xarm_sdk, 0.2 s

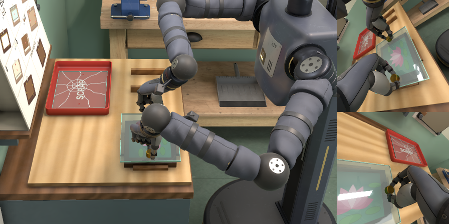R 505 55 67, 0 0 -100, 73 -68 -1, 8, tips 12 31 124, 17 63 125, 7 45 63, -10 41 57, -21 40 51. L 532 232 67, 0 1 -100, -5 100 1, 8, tips 16 -31 124, 15 -63 125, 7 -44 63, -10 -41 57, -22 -41 52. Base. Camera 755 1415 1092, -18 -79 -59, -98 20 3
right.set_servo_cartesian([504.7, 55.0, 66.9, -179.7, 0.0, 47.1])
right.set_gripper_position(68)
right.move_thumb(12.4, 30.9, 123.6)
right.move_index(16.8, 62.6, 124.6)
right.move_middle(6.6, 44.7, 62.9)
right.move_ring(-9.6, 41.2, 56.5)
right.move_little(-21.4, 40.2, 51.4)
left.set_servo_cartesian([531.8, 231.7, 66.8, 179.7, 0.3, -176.9])
left.set_gripper_position(67)
left.move_thumb(16.3, -30.9, 123.9)
left.move_index(15.2, -63.1, 125.0)
left.move_middle(6.6, -43.8, 63.2)
left.move_ring(-9.8, -41.2, 56.9)
left.move_little(-21.8, -41.3, 51.6)
base.move(0.0, 0.0, 0.0)

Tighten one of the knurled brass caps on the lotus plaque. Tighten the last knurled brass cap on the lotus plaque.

right.set_servo_cartesian([506.2, 54.4, 68.7, -180.1, 0.2, 27.6])
right.set_gripper_position(0)
right.move_thumb(14.4, 35.9, 122.6)
right.move_index(16.8, 58.6, 123.5)
right.move_middle(6.6, 44.7, 63.9)
right.move_ring(-9.6, 42.1, 56.6)
right.move_little(-21.4, 41.2, 51.4)
left.set_servo_cartesian([532.4, 230.0, 68.6, 179.9, -0.2, -196.4])
left.set_gripper_position(0)
left.move_thumb(16.3, -34.9, 122.9)
left.move_index(16.2, -59.1, 124.0)
left.move_middle(6.6, -43.8, 64.2)
left.move_ring(-9.8, -42.2, 56.1)
left.move_little(-21.5, -41.3, 51.4)
